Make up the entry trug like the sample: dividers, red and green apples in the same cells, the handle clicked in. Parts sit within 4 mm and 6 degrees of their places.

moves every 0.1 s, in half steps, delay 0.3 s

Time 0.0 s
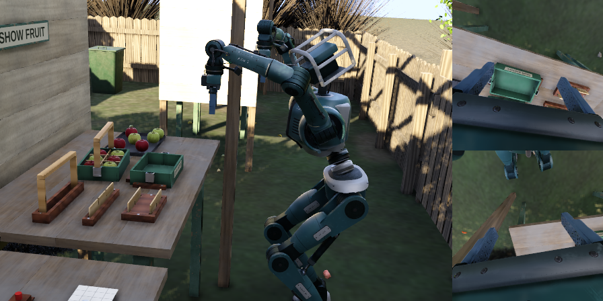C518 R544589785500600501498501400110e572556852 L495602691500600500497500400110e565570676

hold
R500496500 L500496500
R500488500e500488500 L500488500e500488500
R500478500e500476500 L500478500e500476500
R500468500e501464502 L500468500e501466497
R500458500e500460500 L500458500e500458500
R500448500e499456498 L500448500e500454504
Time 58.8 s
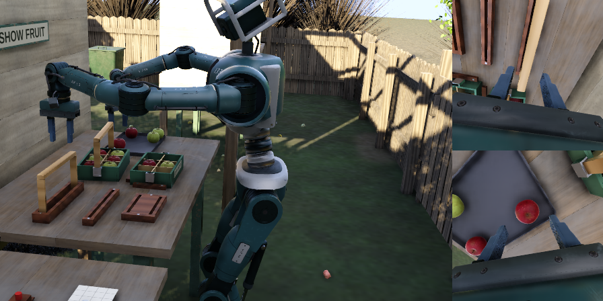C518 R392645766501600500453500412073e463568784 L377619629500600500401500511046e442574592

R501520502
R501540504
R501558504
R499562503
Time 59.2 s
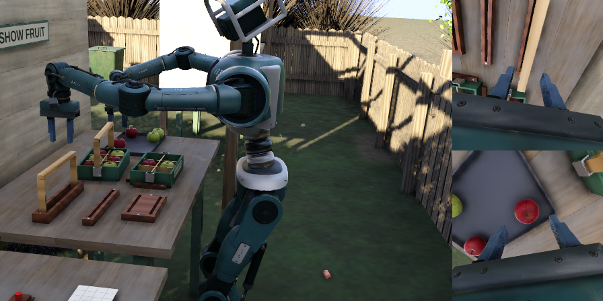C518 R392646766500600500453500412073e462569784 L377619629500600500401500511046e442574592

R500554500
R500540500
R500520500
hold
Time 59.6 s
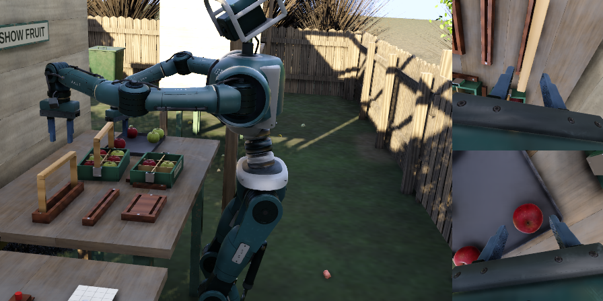C518 R392658767500600500453500412073e461574782 L377619629500600500401500511046e442574592

hold
hold
R500500500
R500500500500500500480
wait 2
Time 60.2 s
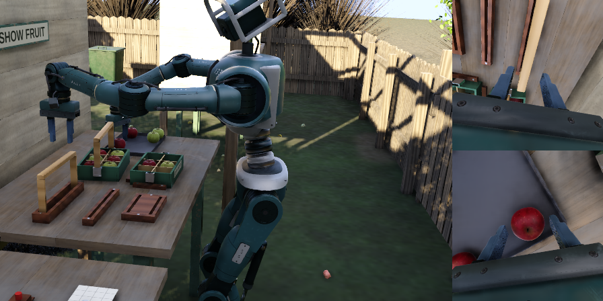C518 R392662766500600500453500412073e460577781 L377619629500600500401500511046e442574592

hold
hold
hold
R500500500500500500497
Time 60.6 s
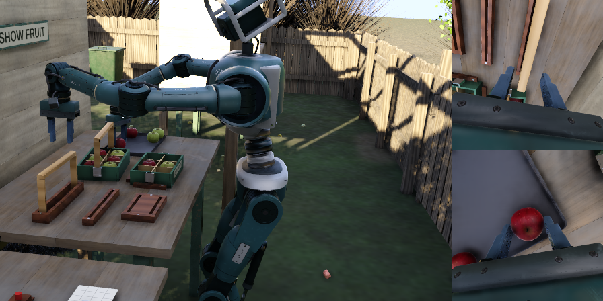C518 R392662766500600500453500412055e460577781 L377619629500600500401500511046e442574592

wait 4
R500482500
R501464497
R510446492
R524440480
R548454458
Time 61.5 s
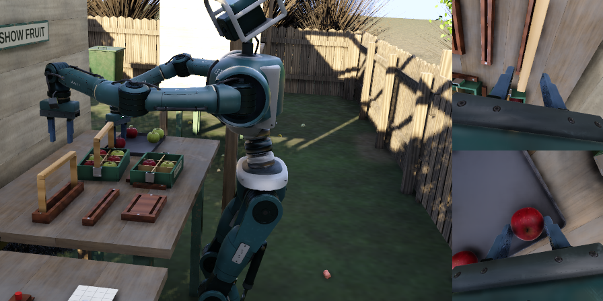C518 R392659766500600500453500412055e460576782 L377620629500600500401500511046e442574592

R570474438
R582486429e531474524
R582486429e527478520
R580486430
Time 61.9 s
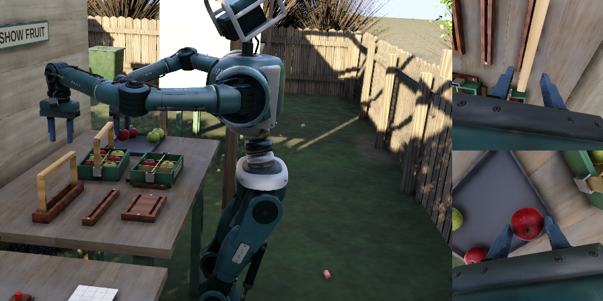C518 R399649760500600500453500412055e465570786 L377620629500600500401500511046e442574592

R582488429
R580488430
R582486429
R582486429
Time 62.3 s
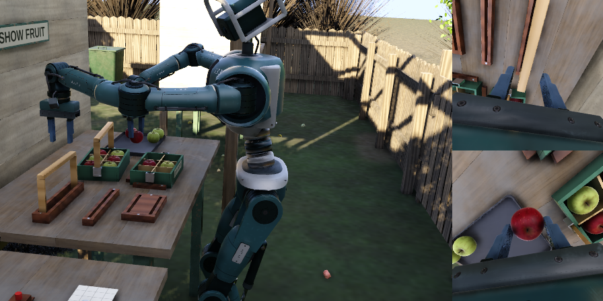C518 R417646745500600500453500412055e471566791 L377620629500600500401500511046e442574592

R582486429e490486491
R580486430
R580486430
R573488435
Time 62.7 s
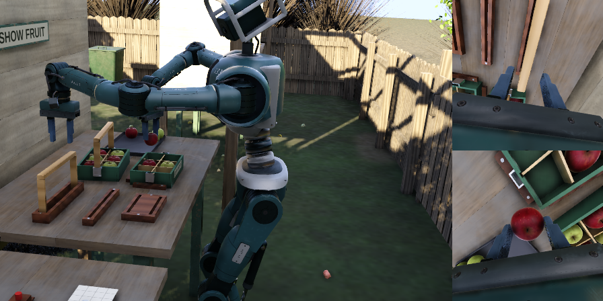C518 R434644731500600500453500412055e472565792 L377619629500600500401500511046e442574592

R566494444
R545510461
R525524477
R512522491
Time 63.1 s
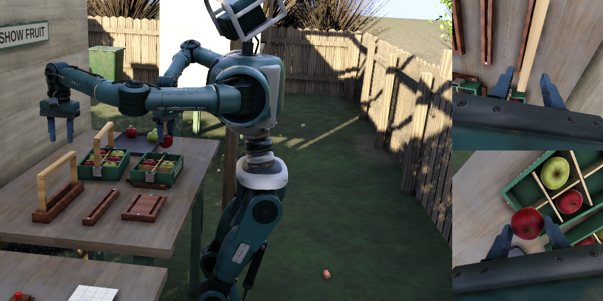C518 R451641717500600500453500412055e467562787 L377619629500600500401500511046e442574592

hold
hold
hold
R497514503
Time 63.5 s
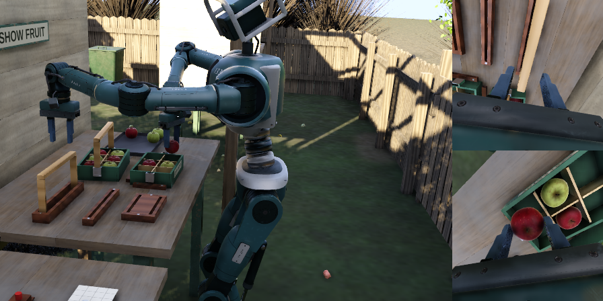C518 R456644712500600500453500412055e462564783 L377620629500600500401500511046e442574592

R497530503e495508498
R499544503
R498546501
R500540500
R500528500
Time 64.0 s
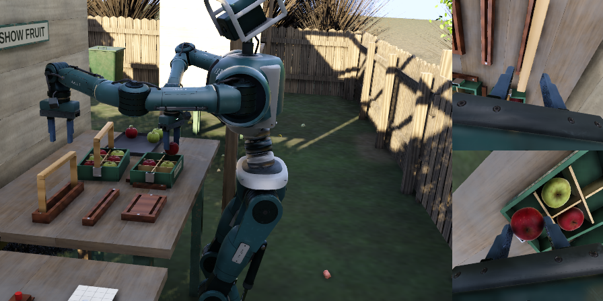C518 R456648713500600500453500412055e462565783 L377619629500600500401500511046e442574592

R501514502
hold
R500500500
hold
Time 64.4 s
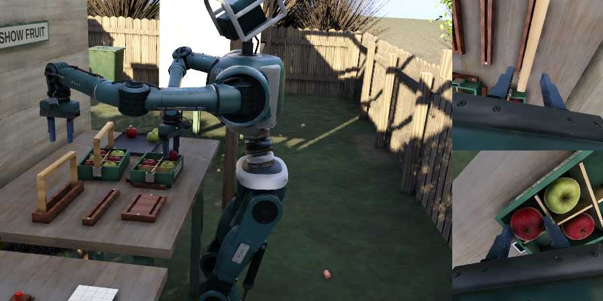C518 R455656713500600500453500412055e460570781 L377619629500600500401500511046e442574592

R500500500500500500505
hold
hold
hold
